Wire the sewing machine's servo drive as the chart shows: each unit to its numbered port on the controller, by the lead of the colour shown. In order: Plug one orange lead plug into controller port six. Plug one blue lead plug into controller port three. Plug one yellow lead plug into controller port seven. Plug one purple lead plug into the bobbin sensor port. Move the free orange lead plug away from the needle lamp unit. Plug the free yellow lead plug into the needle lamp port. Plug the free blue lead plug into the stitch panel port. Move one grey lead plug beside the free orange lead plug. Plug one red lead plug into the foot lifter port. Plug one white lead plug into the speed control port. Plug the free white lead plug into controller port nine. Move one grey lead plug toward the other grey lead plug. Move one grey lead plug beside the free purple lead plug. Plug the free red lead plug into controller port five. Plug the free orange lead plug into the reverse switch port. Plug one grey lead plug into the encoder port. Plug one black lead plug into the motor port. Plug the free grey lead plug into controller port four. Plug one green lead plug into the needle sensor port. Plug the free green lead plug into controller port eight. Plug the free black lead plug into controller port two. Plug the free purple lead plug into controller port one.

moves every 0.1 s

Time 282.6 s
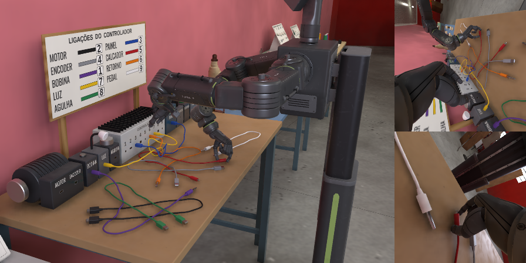C519 R525657629494597475596499473018t512519604i513562605m506537557r492535551l482534546e543582696 L465601565449582526454500411017t513482604i513440605m506464562r492466556l482467550e537560495

Rt501493500m499500505r500500503
Rt501498500r500499504l500499504
Rt500508499i500493499m500500501r500499503l500499503
Rt501515498i501486498m500500498r500500499l501500500
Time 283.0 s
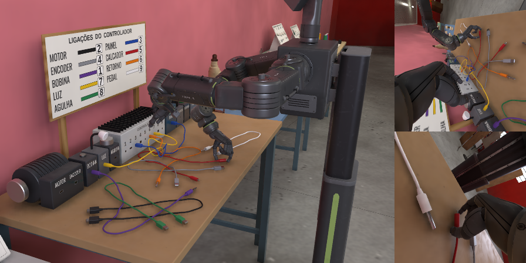C519 R525657629494597475596499473018t512519604i513561605m505537561r492534555l482533550e543582696 L465601565449582526454500411017t513482604i513440605m506464562r492466556l482467550e537560495

Rt501518497i501484497
R502495501m500500497
R502488503t500503500i500498500m500500497r500500498l500500498e499490504
R503475508t499497501i500503501r500500498l500500498e500482510
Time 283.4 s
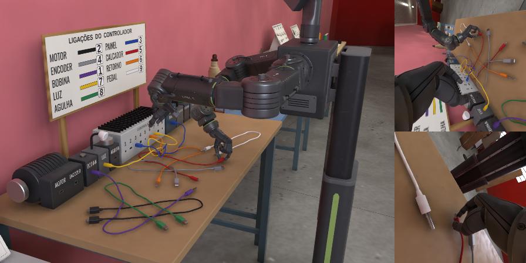C519 R525655629494597475596499473004t513528603i513553604m505537558r492534552l482533547e543581697 L465601565449582526454500411017t513482604i513440605m506464562r492466556l482467550e537560495

R505463514500500499500t499498501i500502501m500500498r500500498e504476518
R507456524499503499500t500498501l500501499e511471529
R508456533499506500500t500491501i499506501m500500505r500499504l500499503 L502499501
R509462542498512501500t500492501m500500505l500499504 L506502505500503501500
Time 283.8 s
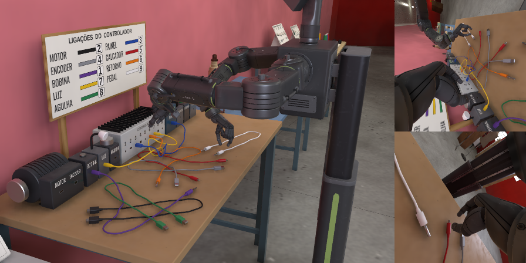C519 R526642637493596474595499469012t513523604i513558605m505536559r492534553l482533547e546572705 L465601565449582526454500411017t513482604i513440605m506464562r492466556l482467550e537560495

R509469547497517501500 L510505509500507501500
R508475550496521501500m500500502 L517510516501513501500
R508478551495523502500r500500501e553487547 L522514521501518502500
R507479551495523503500e555486542 L526517525502522502500
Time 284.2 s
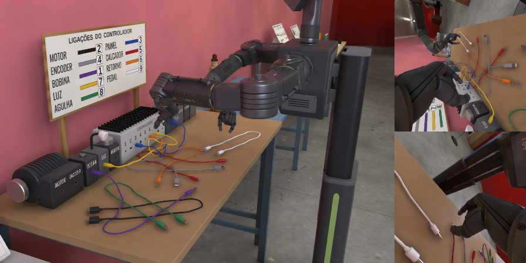C519 R528633654484595473585499447017t513519605i513561606m505536562r492533555l482533550e560566722 L471604571452581534441500419017t513482604i513440605m506464562r492466556l482467550e536560495

R507479551496524503500 L528519526502523502500
R507479550496523503500 L529520527502523501500
R508480550497523503500 L529519527502523501500
R508480550497523504500 L529519527502524501500
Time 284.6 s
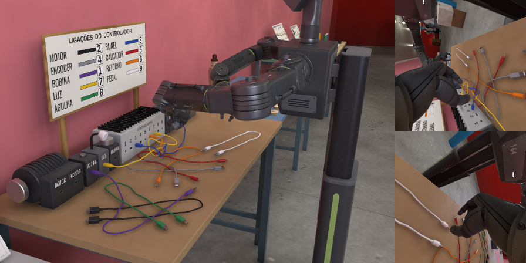C519 R529627668475593474570499429017t513518605i513561606m505536562r492533555l482533550e580563734 L479610579460579546424500435017t513482604i513440605m506464562r492466556l482467550e532562498

R508480551497524504500e559493517 L529520527503524501500
R508480551497524504500e557493512 L529520528503524501500
R507479550498523504500 L528520528503524501500
R507480549498523504500 L528519527502523501500
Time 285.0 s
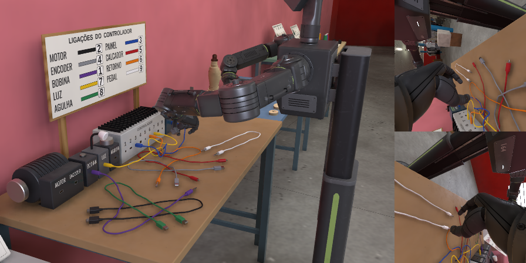C519 R531621685464591479549499413017t513518605i513561606m505536562r492533555l482533550e600561739 L488617589474577558409501458017t513482604i513440605m506464562r492466556l482467550e525565502

R507479549498523505500 L528520527502523501500
R507480549499524505500 L528519527503523500500
R507480549499524505500 L528520528503524500500e473512526
R507480549500524505500 L527520528503524500500
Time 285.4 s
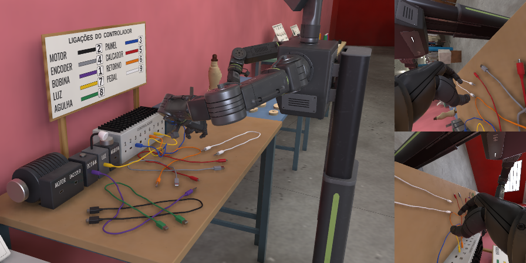C519 R533614702454588488523499403017t513518605i513561606m505536562r492533555l482533550e616560739 L498623598490575565401501483017t513482604i513440605m506464562r492466556l482467550e517569508

R507479549500523505500 L527520528503523500500
R507479549500523505500 L527519527503523500500
R507479548501523505500 L527519527502523499500
R507480548501524505500 L528521528502523499500
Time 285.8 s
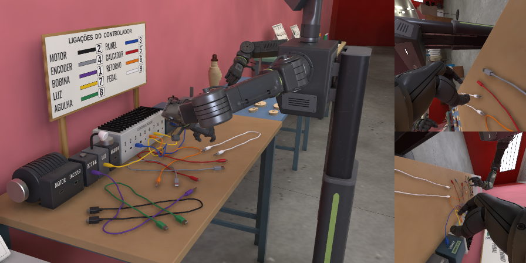C519 R535606721447585503494500400017t513518605i513561606m505536562r492533555l482533550e628560737 L508631609510573567401502513017t513482604i513440605m506464562r492466556l482467550e508574519

R506480547501523505500 L528523529502522499500e478519541
R505483540501520504500 L530528531502520500500e481521542
R504486531501516503500 L531533532502517500500e484523545
R503491519501510502500 L528532527502513500500e489522539
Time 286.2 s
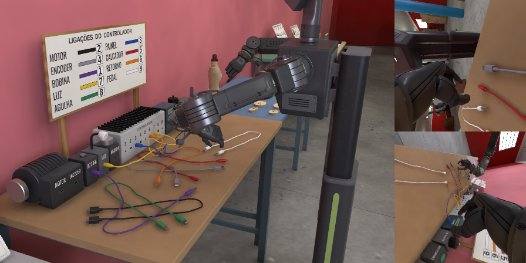C519 R536601734446583515472500404017t513518605i513561606m505536562r492533555l482533550e635561735 L518640619526571565407502535017t513482604i513440605m506464562r492466556l482467550e502581533

L522525520501509500500
L514516512501505500500
L508509506500503500500
hold
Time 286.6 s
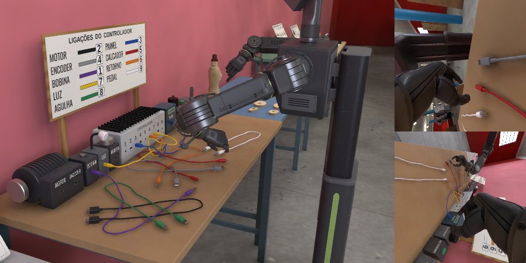C519 R536600736446582517469500405017t513518605i513561606m505536562r492533555l482533550e636561734 L523646624531571564409502542017t513482604i513440605m506464562r492466556l482467550e500586540

L502502500
hold
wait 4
R500498497 L500500498
L500500497
